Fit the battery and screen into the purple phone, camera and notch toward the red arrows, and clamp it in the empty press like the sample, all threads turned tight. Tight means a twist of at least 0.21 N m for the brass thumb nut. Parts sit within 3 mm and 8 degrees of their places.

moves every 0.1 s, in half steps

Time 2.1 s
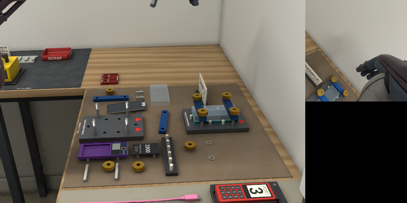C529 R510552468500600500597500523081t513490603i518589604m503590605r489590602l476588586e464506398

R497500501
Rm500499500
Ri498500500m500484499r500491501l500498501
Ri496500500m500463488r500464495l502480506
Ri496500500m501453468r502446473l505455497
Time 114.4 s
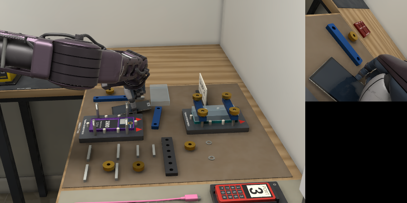C529 R481632481510599503483499598034t513507605i512571605m505537558r492535551l482534546e462563400

R497494501
R499492502
R499492502
R497490501
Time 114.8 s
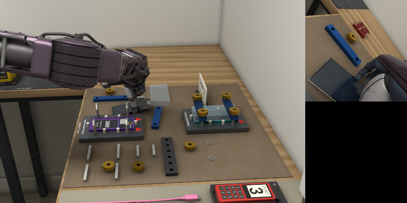C529 R482631482510599503483499598034t513507605i512571605m505537558r492535551l482534546e462563400

R497490501
R497490501
hold
hold
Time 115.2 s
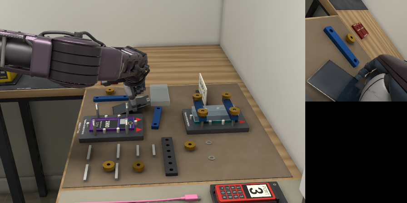C529 R482629482510599503483499598034t513507605i512571605m505537558r492535551l482534546e462562400

hold
R501500503
R502500505
R506498507
R506498507
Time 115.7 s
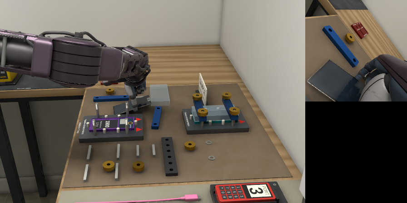C529 R482630482510599503483499598034t513507605i512571605m505537558r492535551l482534546e462563401

R506498505
R504500506
R503500504
R499502502
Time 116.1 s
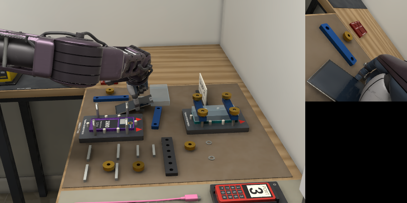C529 R484630483510599503483499598034t513507605i512571605m505537558r492535551l482534546e462563402

R497504501
R497506501
R497506501
R497506501
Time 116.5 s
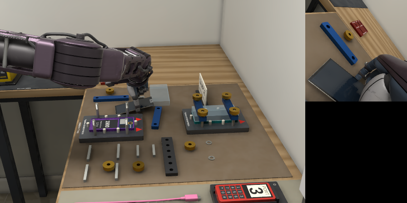C529 R484631483510599503483499598034t513507605i512571605m505537558r492535551l482534546e462564402

hold
Rt500504500i501497500
Rt500501500i500499500
Rt500499500i500501500
Rt500497500i500503500
Rt500497500i500503500
hold
